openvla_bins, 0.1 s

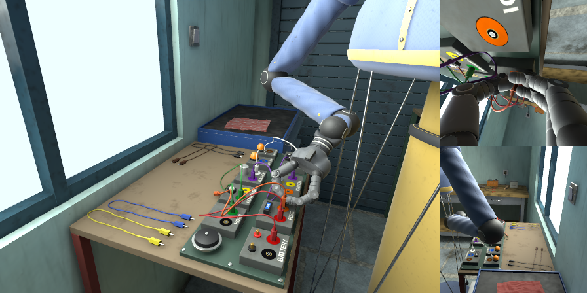R 177 148 721, -61 76 -22, 73 43 -53, 0, tips 0 -11 160, 15 0 157, -15 15 163. Base. Camera 453, 1 -93 -36

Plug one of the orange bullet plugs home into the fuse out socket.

128 129 128 129 129 126 1 128 129 127 128 128 128 128 127 127 128 128 128
